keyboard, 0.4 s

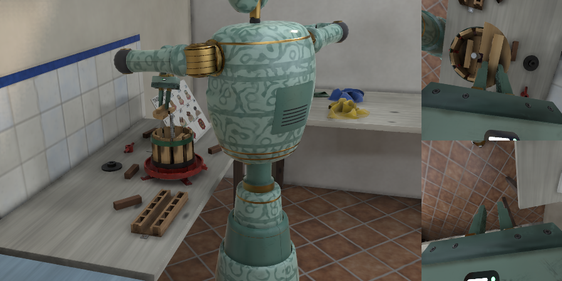R 280 493 2130, 0 100 1, -96 0 29, 23. L -207 530 1832, -11 92 -37, -96 0 29, 17. Base. Camera 821, -1 35 94, 100 2 0

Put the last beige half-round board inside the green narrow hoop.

L> f46 w2 x17
